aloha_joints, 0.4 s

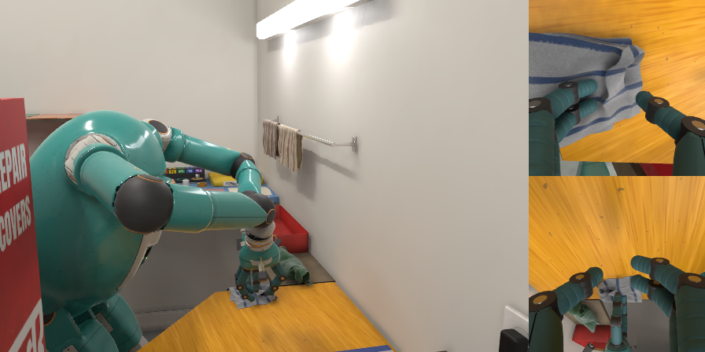R joints 74 81 -63 121 -87 58 44, 419 -190 799, 1 39 -92, -98 -16 -8, 28, tips 0 -23 145, 12 22 146, -12 22 147. L joints 81 49 -77 117 -119 56 10, 398 -5 732, 7 -43 -90, 18 -88 44, 40, tips 0 29 146, 12 -28 147, -12 -28 146. Torso joints 410. Base. Camera 450 -1302 1276, -2 98 -18, 100 2 0
[1.415, 0.850, -1.351, 2.044, -2.071, 0.978, 0.177, 0.32, 0.000, 0.029, 0.146, 0.012, -0.028, 0.147, -0.012, -0.028, 0.146, 1.285, 1.414, -1.100, 2.112, -1.515, 1.011, 0.767, 0.23, 0.000, -0.023, 0.145, 0.012, 0.022, 0.146, -0.012, 0.022, 0.147, 0.410, 0.000, 0.000, 0.000]

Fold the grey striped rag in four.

[1.410, 0.848, -1.354, 2.039, -2.077, 0.975, 0.174, 0.32, 0.000, 0.029, 0.146, 0.012, -0.028, 0.147, -0.012, -0.028, 0.146, 1.285, 1.413, -1.100, 2.112, -1.515, 1.011, 0.767, 0.22, 0.000, -0.023, 0.145, 0.012, 0.023, 0.146, -0.012, 0.022, 0.147, 0.410, 0.000, 0.000, 0.000]
